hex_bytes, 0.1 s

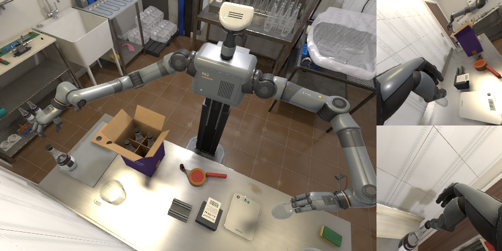R -627 782 476, -26 92 -28, -62 -38 -68, 44, tips 17 16 123, 26 77 124, 6 77 125, -13 40 67. L 501 816 174, -37 93 -2, 93 37 7, 20, tips 17 -28 124, 25 -65 125, 6 -65 125, -14 -66 121. Base. Camera 1195, 4 83 56, 100 -4 0

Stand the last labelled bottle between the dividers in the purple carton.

78984D8E18007D98898B7800800800800800800800800800800800800800800800800800800C9B800800800800800800800800800800800800800800800
